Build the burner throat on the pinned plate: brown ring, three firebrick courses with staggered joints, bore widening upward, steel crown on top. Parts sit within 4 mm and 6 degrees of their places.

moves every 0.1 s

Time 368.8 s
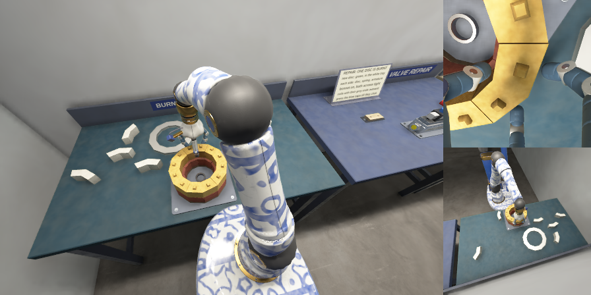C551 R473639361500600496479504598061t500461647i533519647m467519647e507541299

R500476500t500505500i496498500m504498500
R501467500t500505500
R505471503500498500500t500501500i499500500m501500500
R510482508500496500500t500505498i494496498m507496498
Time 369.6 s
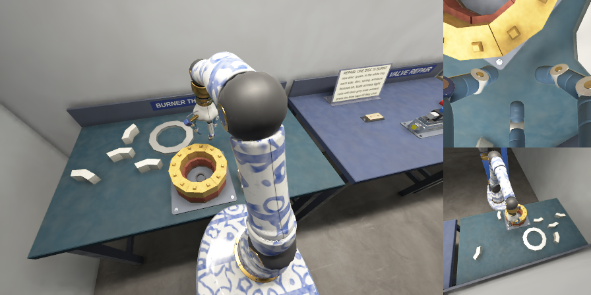C551 R488628373500600497459502591047t500468646i527515646m473515646e512540300

R545510533502484500500
R545509533502484499500t500499500
R545509533502483499500
R545509533502483499500
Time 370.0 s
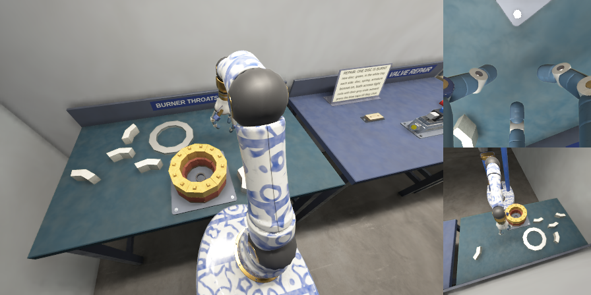C551 R508633388501600500438501579050t500467647i529516646m471516647e516544309

R545509533502483500500
R545509532502483500500
R545509533502483499500
R544509533502484499500
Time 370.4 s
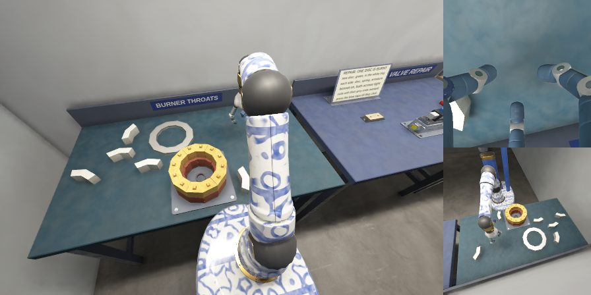C551 R525636400500600502422499563050t500467646i529516646m471516647e522550321

R544509533502484499500
R544509533502483498500
R545509533502483498500
R544509533502484499500
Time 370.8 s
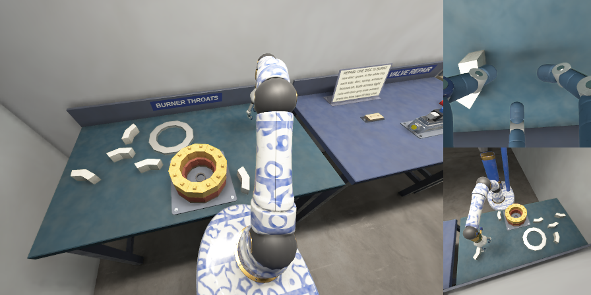C551 R546641416501600504408500539051t500467646i529516646m471516647e532561333

R541510531502485499500
R537512528502486499500
R526512520502489499500
R517511513501493499500
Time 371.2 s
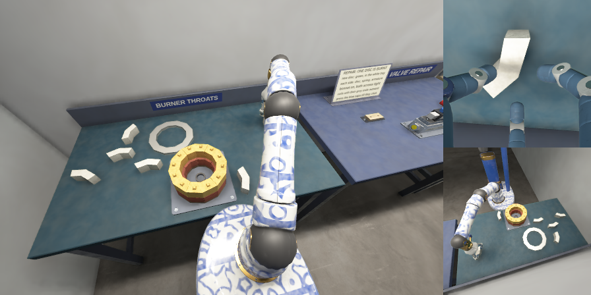C551 R560646427501600506402500521051t500467646i529516646m471516647e542576343

R507506507501497499500
hold
hold
hold
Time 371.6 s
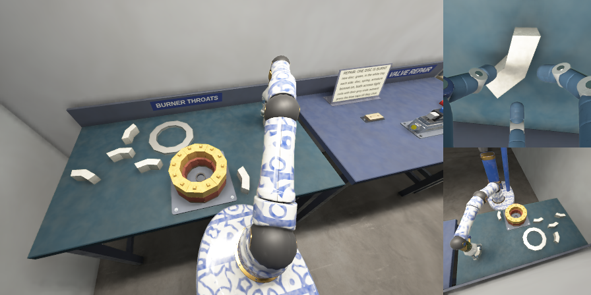C551 R562647428502600507402500520051t500467646i529516646m471516647e543579345

R500504501
R500508501501501501500m501500500
R500512501t500504499i495497499m505497499
R500515500t500502500i498499500m502499500
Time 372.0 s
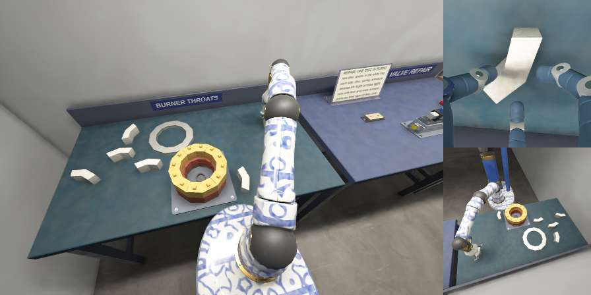C551 R562651429501600507402499521046t500468646i527515646m474515646e543579345

R500517501t500504500i496498500m504498500
R500516500t500504500i497498500m504498500
R500512500t500504500i496498500
R500507500t500504500i496498500m504498500
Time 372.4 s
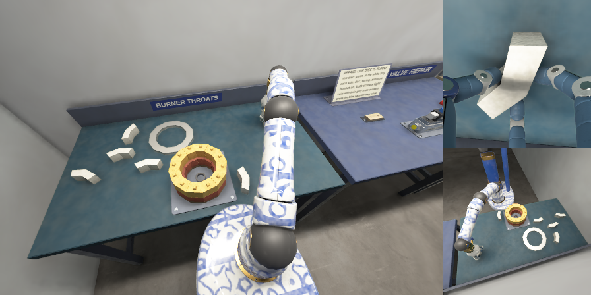C551 R562657429501600507402499521038t500472646i523513646m477513646e544581345

R500504500t500504500i496498500m504498500
Rt500499500i496498500m504498500
Rt500501499i498499499m502498499
Rt500507497i492495496m508494496
R500499499t500514495i486492493m514491493
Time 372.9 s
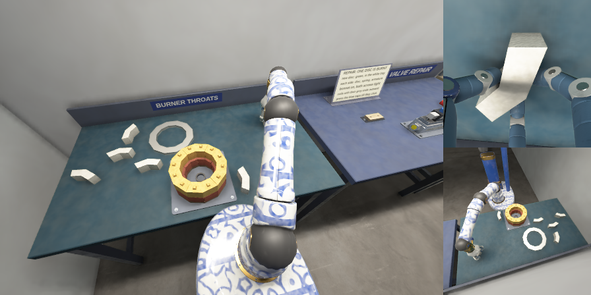C551 R561657429501600507402499521034t500473646i521512646m480512646e544581346

R499494498t500515495i485490493m515490492
R497488496500498500500
R491484488500495500500i488490494e490478490
R484481479500493499500t500514494m513490493e486466482
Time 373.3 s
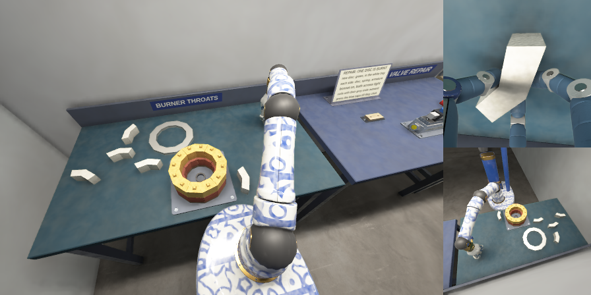C551 R560655427501600507402499519029t500474646i518512645m482512645e542576343

R476479469500489499500i489490494e485457473
R471479462499486500500e485455467
R467481458499485500500m512489493
R466483457499485500500
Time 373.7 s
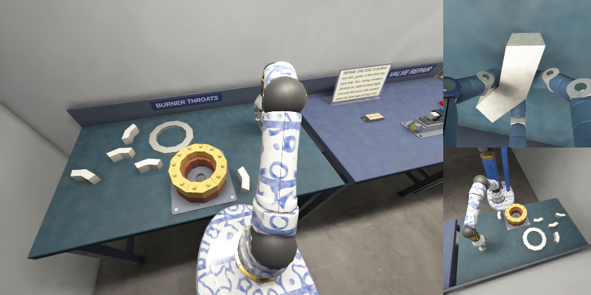C551 R550646413500600508400500502029t500474646i518511645m483512645e535557330

R466483456499484500500
R466483457499484500500
R467483457499484500500
R466483457499484500500i489489494m511488493
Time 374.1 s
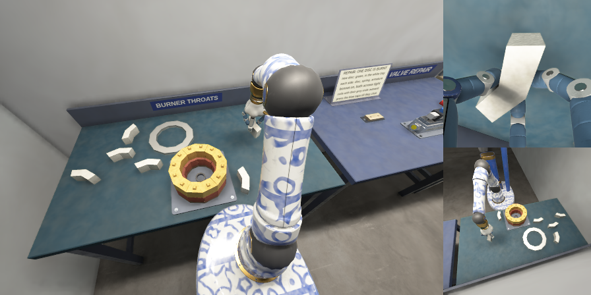C551 R533639392499600508403501475029t500474646i518511645m483511645e531544312

R467483457499485500500
R466483458498485500500
R466483458498484500500
R466484458499484500500
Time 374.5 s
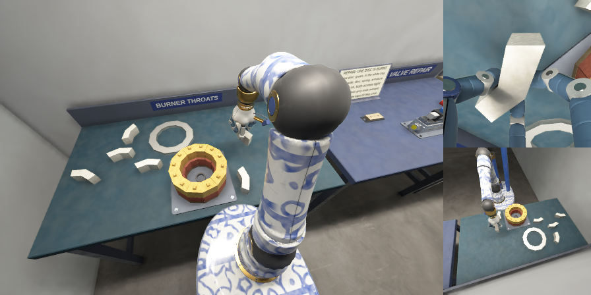C551 R519632373498600507411501454029t500474646i518511645m482511645e529536295

R467484457499484500500i490489494m511488493
R466483457499484500500
R466484458499485501500
R466486458499485501500
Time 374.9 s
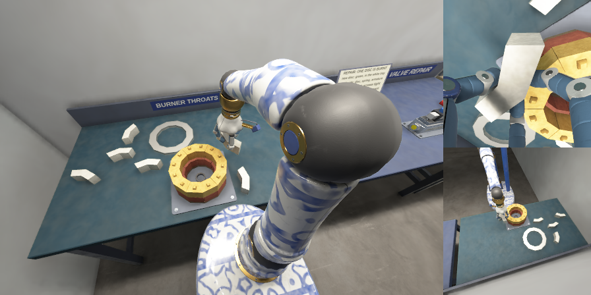C551 R507626357497600506423502437029t500473646i518510645m482510645e529533278

R466487458500484500500i491489494m510488494
R465488457500484500500
R466489457499484500500
R466490458499484500500
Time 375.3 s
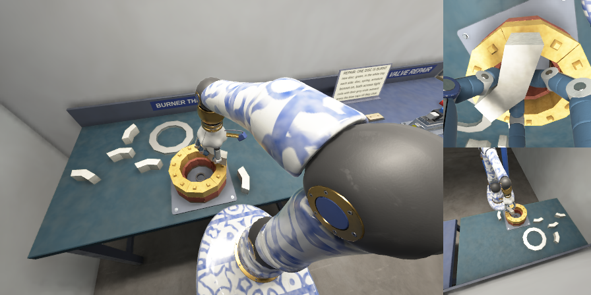C551 R491621336496600506442502419030t500473646i518510645m482510645e531532265

R465491458500484501500
R466491458500485501500
R468491460499486500500
R471492465499487500500
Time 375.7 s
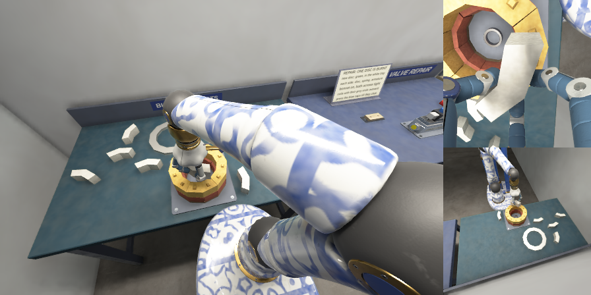C551 R477617318495600506461503408030t500473646i518510645m482510645e534533257

R479493475500490501500t500516494i492490495m508488494
R487494484500494501500
R493496493
hold
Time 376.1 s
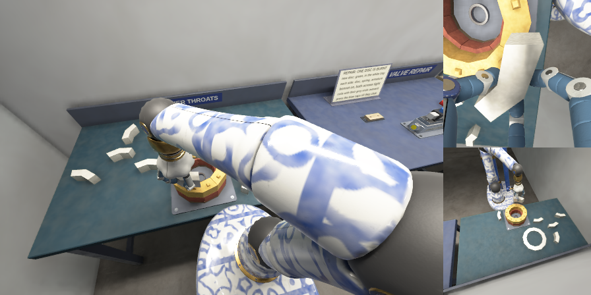C551 R471615310494600506471504404030t500473646i518510645m482510645e535534256

hold
R500499500
R500500500
R499504500500501499500
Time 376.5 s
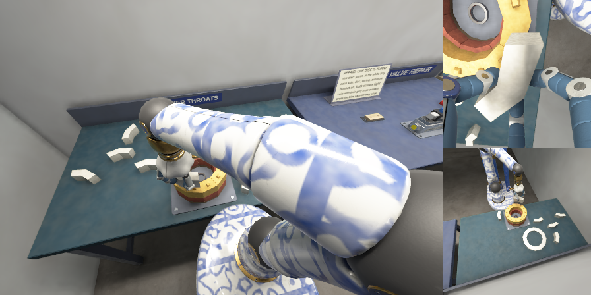C551 R470616310494600505470503405030t500473647i518510645m482510645e535534256

R498509500501502498500t500517493i493490495
R499515501
R501519502
R501519503m507488495
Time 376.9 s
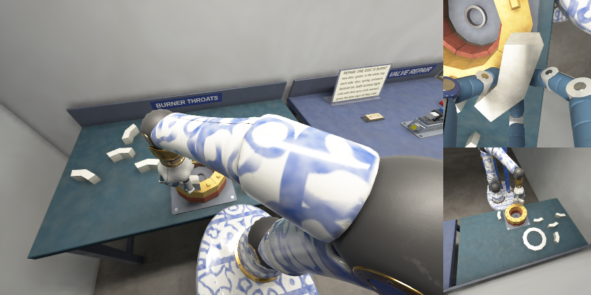C551 R470622311496600506469504405030t500473646i519510645m482510645e533533259

R501518503
R501514503
R501510502i494489496
R501506502
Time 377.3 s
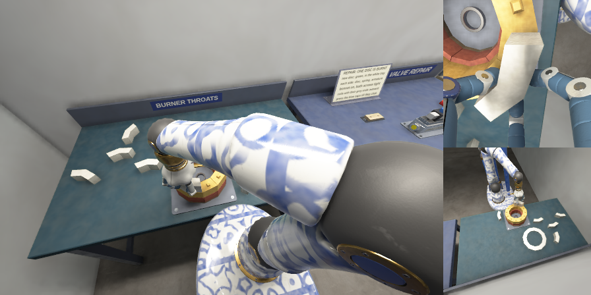C551 R470629312495600506469504405030t500473646i519509645m482509645e531533261

R501504501t500513495i495493497m507493496
R500503500t500504499i498497499m502497499
Rt500499500i500501500m499500500
R500501500t500499500i501501500m498500500
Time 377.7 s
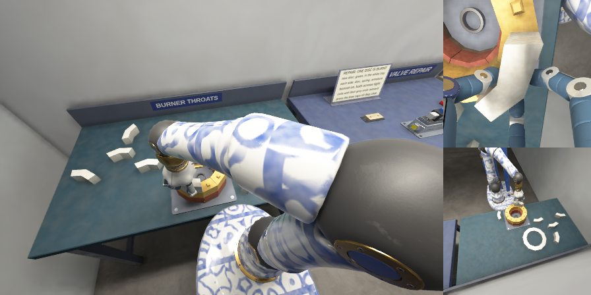C551 R470630312495600506469504405032t500471647i519510646m481510646e531533262

Rt500499500i502501500m498500500
Rt500498500m497501500
Rt500495500i507504500m493504500
Rt500493500i508505501m491505501
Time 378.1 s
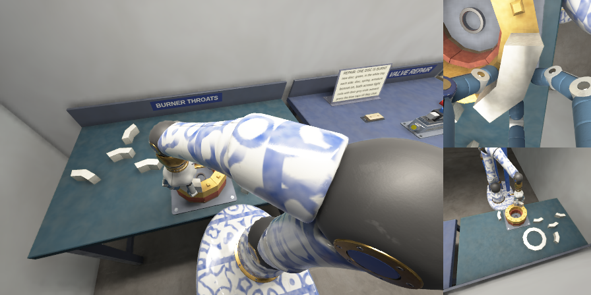C551 R470630312495600506469504405038t500469647i522512646m478512646e531533262

Rt500496500m493505501
Rt500501500
R500498500
R500492500t500502500i501501500
